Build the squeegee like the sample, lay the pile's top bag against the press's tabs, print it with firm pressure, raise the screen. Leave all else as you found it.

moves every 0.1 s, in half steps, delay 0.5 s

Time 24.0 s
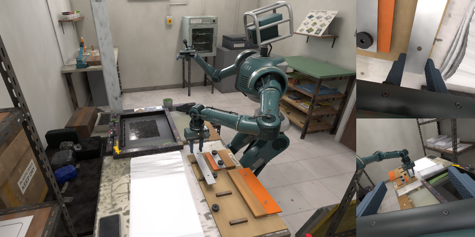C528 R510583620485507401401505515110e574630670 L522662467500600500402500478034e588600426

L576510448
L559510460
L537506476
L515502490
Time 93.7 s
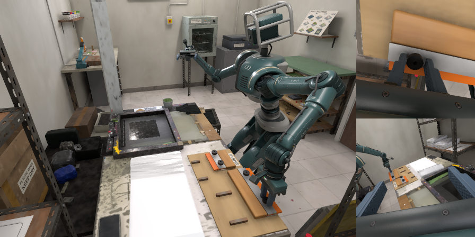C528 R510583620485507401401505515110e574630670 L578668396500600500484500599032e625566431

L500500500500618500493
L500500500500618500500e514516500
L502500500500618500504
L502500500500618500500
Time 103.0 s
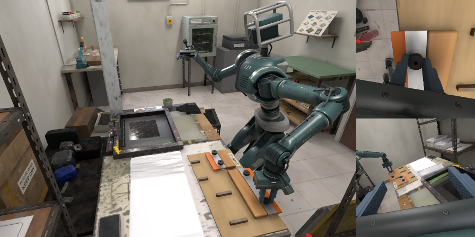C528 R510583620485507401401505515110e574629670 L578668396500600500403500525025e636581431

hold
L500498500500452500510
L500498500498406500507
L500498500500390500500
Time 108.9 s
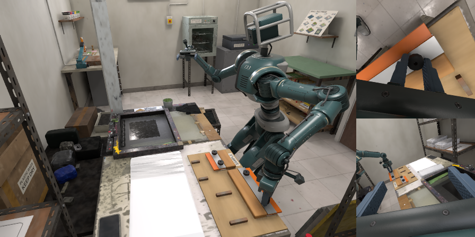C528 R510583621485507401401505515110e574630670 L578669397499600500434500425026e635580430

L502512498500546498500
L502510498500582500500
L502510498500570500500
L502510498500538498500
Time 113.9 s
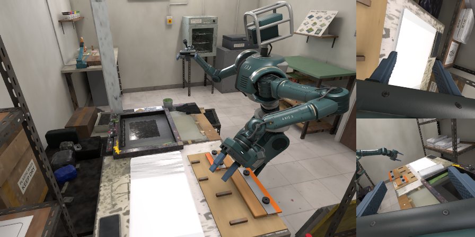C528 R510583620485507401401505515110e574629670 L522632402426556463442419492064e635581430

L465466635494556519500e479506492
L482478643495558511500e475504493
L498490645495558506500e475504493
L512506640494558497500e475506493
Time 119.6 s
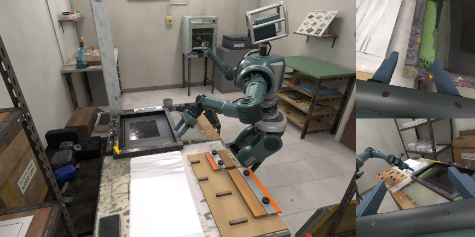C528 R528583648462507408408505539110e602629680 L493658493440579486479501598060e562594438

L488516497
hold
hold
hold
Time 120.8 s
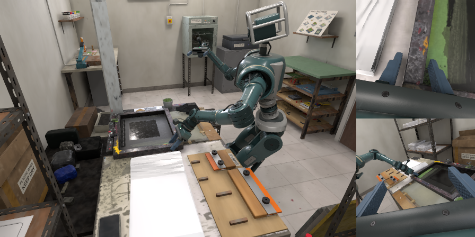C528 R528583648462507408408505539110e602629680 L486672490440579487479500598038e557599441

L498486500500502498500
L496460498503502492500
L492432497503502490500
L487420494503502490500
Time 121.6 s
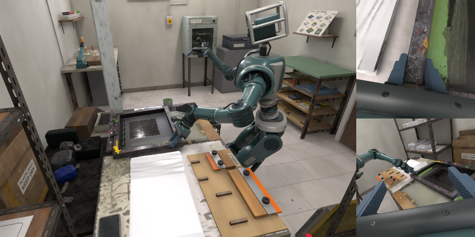C528 R528583648462507408408505539110e602629680 L485663490448584488478500597031e558597440

L463420488503502492500
L457422487503502492500
L453426487503502492500e461490524
L449428484503500492500e456488529
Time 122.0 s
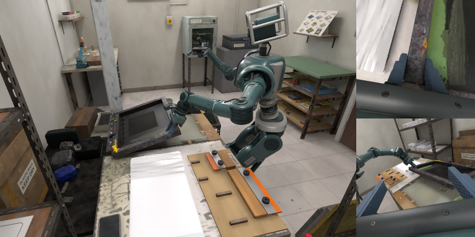C528 R528583648462507408408505539110e602629680 L481647490457590490478500597031e556595441

L447432484503500492500e454486533
L444436482503500492500
L444444482503500494500
L451456484502500496500
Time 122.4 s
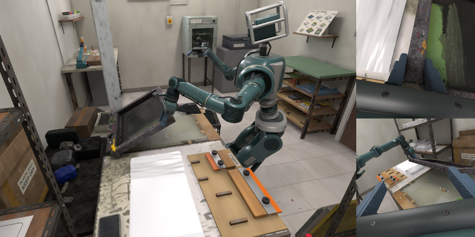C528 R528583648462507408408505539110e602629680 L473631488468594492478500598031e548594446

L465470486500502498500
L481486490
hold
hold
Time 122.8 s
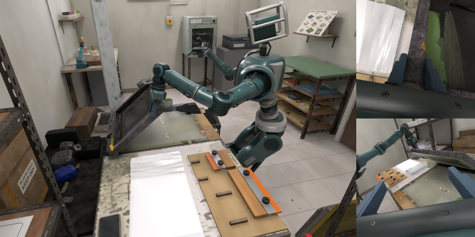C528 R528583648462507408408505539110e602629680 L461616486479598495478500597031e536591456

hold
L497500494500500504525
hold
hold
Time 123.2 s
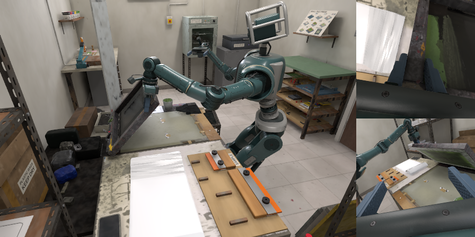C528 R528583648462507408408505539110e602629680 L458613485481598495478500598031e532588461

hold
L500502502
hold
hold
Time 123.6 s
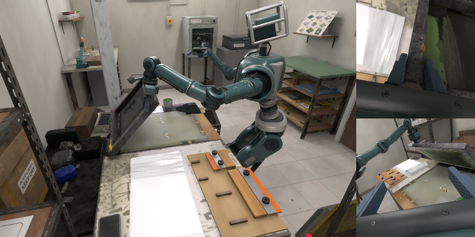C528 R528583648462507408408505539110e602629680 L457613484480598495478500597041e532588460

hold
L504486502
L510460503
L515442492
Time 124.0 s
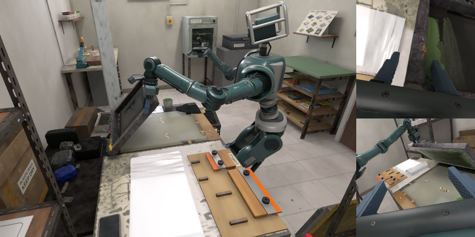C528 R528583648462507408408505539110e602629680 L457613484479598495478500598056e532589460

L520440468
L524456434
L527476404
L531494387500500504500
L539504384497500508500
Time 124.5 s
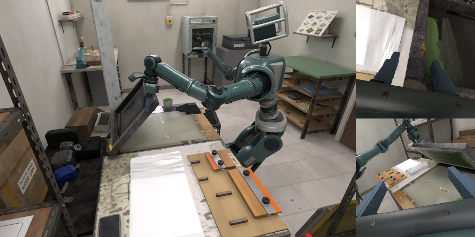C528 R528583648462507408408505539110e602629680 L459606484479598495478500598056e532586460

L549510387496500514500
L558518394496500520500
L561522402494500521500
L560522410494500521500
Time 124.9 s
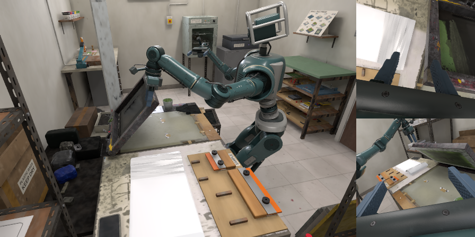C528 R528583648462507408408505539110e602629680 L464599468479598495478500598056e540585453

L553518425496500520500
L541514442498500516500
L524510464499500510500
L510504485
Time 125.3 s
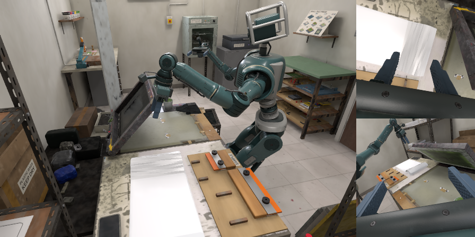C528 R528583648462507408408505539110e602629680 L476603444467594493478500598056e561589438

hold
hold
hold
hold
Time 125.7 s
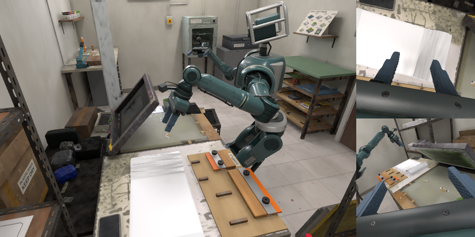C528 R528583648462507408408505539110e602629680 L486606429455589490478500598056e580589433

L498500500
hold
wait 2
L506528499498514500534
L512560497498528500500e537508494
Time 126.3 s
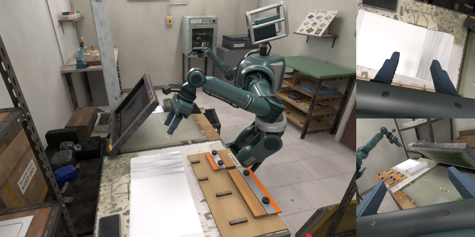C528 R528583648462507408408505539110e602629680 L487607428454588490478500598056e580589433

L519590494500540502500e549512493
Re500498500 L525610497500550502500e553514496
L528620497500554502500e544510501
Re500502498 L529622495500556502500e530514499
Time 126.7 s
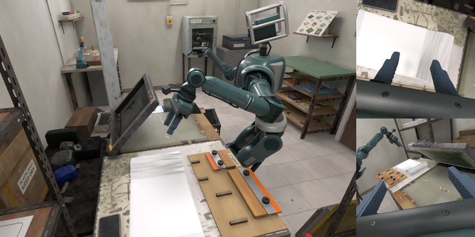C528 R528583648462507408408505539110e602629680 L487609428454588492483500598057e581589433

L529616495500554502500e516518502
L529608495500550502500e498516500
L525588497498540502500e496518502
L516560498498528502500
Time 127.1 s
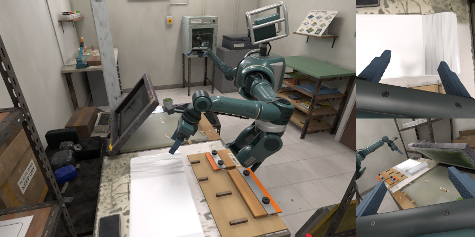C528 R528583648462507408408505539110e602630681 L493635427453588511523500597090e592592432

L508530499498516500500
hold
L500500502500500500500
hold
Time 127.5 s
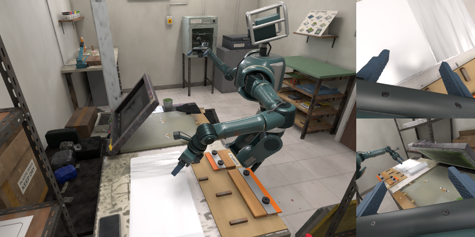C528 R528583648462507408408505539110e602630680 L498657427457586527554500584090e593596432

hold
L487518509
L474538517
L467546520
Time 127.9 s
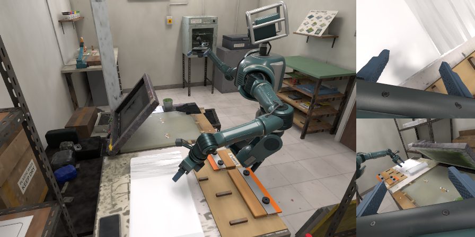C528 R528583648462507408408505539110e602629680 L499659427459586529557500582090e592597432

L470544519
L480536514
L491530507
L498526502
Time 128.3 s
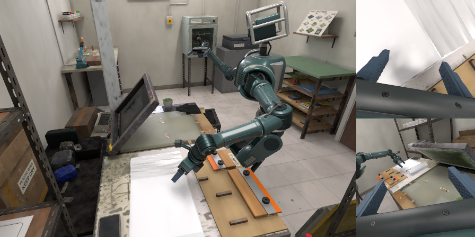C528 R528583648462507408408505539110e602629680 L496663429459586529557500582090e589596432

L498524500
L502518498
hold
hold
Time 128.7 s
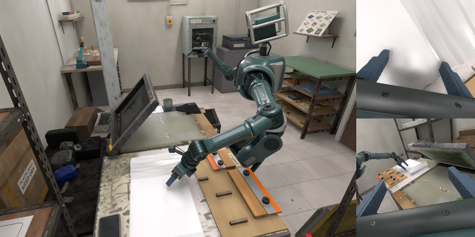C528 R528583648462507408408505539110e602629680 L492672431459587529557500582090e582596433

hold
L502504498
L502492498
L500490498
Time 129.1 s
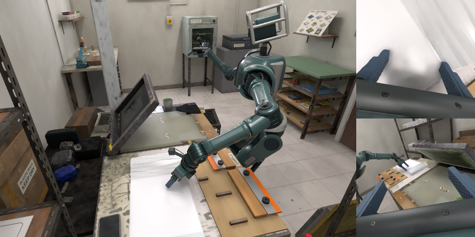C528 R528583648462507408408505539110e602629680 L491673432458586530557499582090e580596433

L500492498
hold
hold
hold
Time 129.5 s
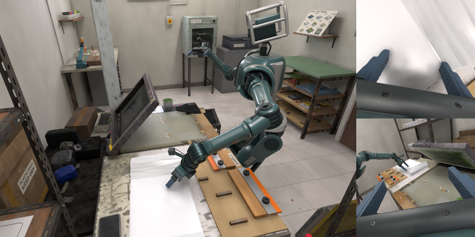C528 R528583648462507408408505539110e602630680 L492672432459586529557499582090e581596433

L505500507502500498460
L509500513502500498460
L510500515502500498460
L510500515
L510500515e516506500
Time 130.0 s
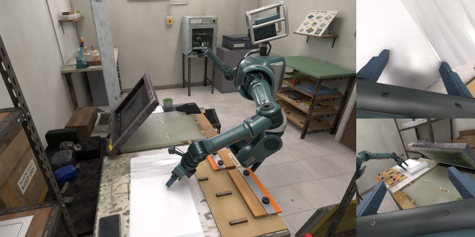C528 R528583648462507408408505539110e602629680 L492671431459587529557500582090e582596433

L509500513
L505504509
L502510500
L500508500
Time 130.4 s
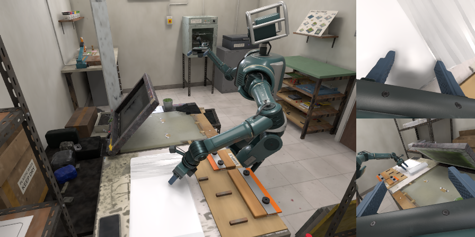C528 R528583648462507408408505539110e602629680 L494671435460587530557498582058e584596432

hold
L500502500
L500500500500500500497
L500500500
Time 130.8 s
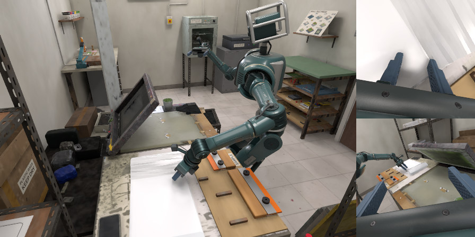C528 R528583648462507408408505539110e602629680 L495672436460587530557498582045e585596432

hold
hold
hold
hold
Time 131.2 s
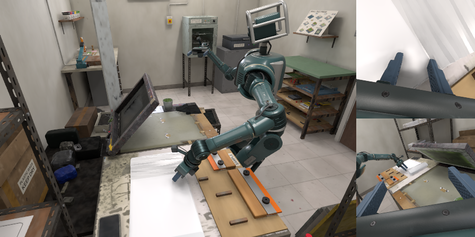C528 R528583648462507408408505539110e602629680 L495673436460587530557498582043e585596432

hold
L500500500500500500503
hold
L500500500500500500497
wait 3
L498500498500500500496
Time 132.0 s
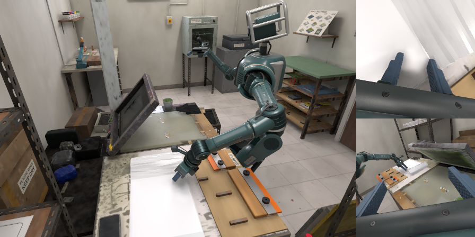C528 R528583648462507408408505539110e602629680 L495673436460587530557498582045e585596432

L496500496
L496500496500500500496
L496500496
hold
L498502498
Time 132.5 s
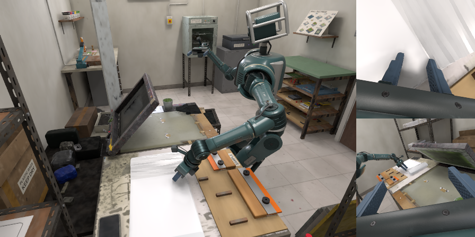C528 R528583648462507408408505539110e602629680 L495673436460587530557498582038e585596432

hold
hold
L504500504500500500510
L505500509
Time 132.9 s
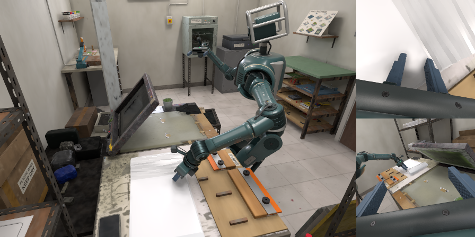C528 R528583648462507408408505539110e602629680 L494673435460587530557498582034e584596432

hold
L502500502
L502496500
L500490500
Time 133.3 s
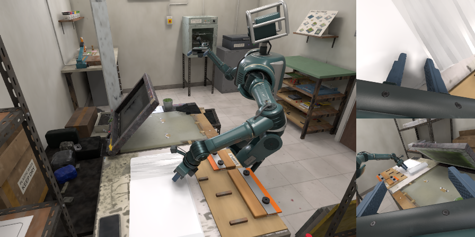C528 R528583648462507408408505539110e602629680 L494673435460587530557498582036e584596432

L500492500
hold
L500500500
hold
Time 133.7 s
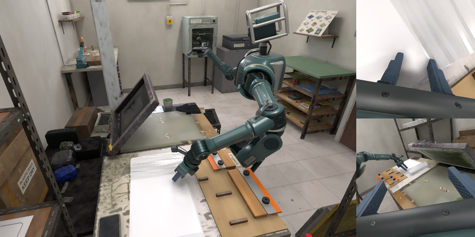C528 R528583648462507408408505539110e602629680 L495672436460587530557498582044e585596432

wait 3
L500504500
L500508500
L500508500
hold
L500502500
hold
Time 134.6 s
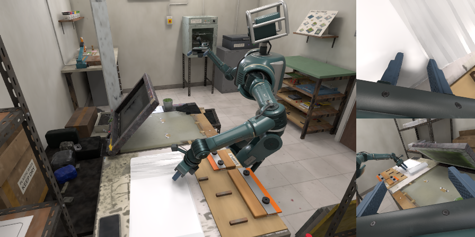C528 R528583648462507408408505539110e602629680 L495671436460587530557498582044e585596432

hold
hold
hold
hold
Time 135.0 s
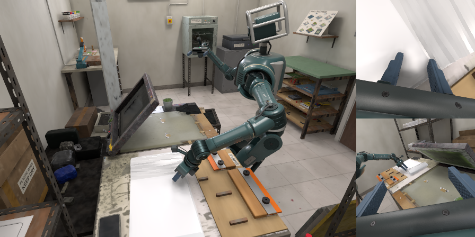C528 R528583648462507408408505539110e602629680 L495673436460587530557498582044e585596432

hold
L500502500498500502500
hold
L500502500500500500500
hold
L500502500500500500496
L498502498
L496502496500500500496
L496502496500500500496
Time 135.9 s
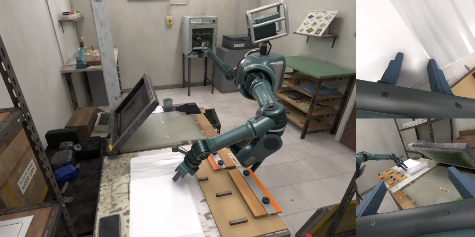C528 R528583648462507408408505539110e602629680 L495673436459586529557499582044e585596432

L496502496500500500497
hold
L498502498
L498502498
hold
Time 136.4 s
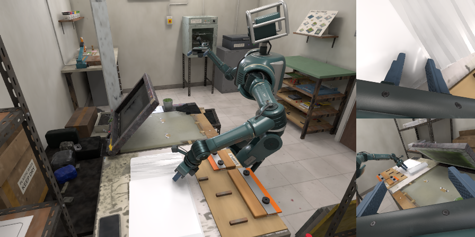C528 R528583648462507408408505539110e602629680 L495673436459586530557499582036e585596432

hold
L498502498500500498496
L496502496
L496502496500500500496
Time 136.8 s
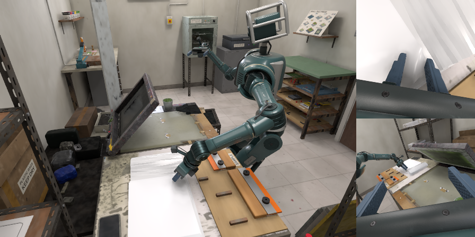C528 R528583648462507408408505539110e602629680 L494673435459586530557499582034e584596432

L498502496
L498502496500500500496
hold
L496502498498500500496
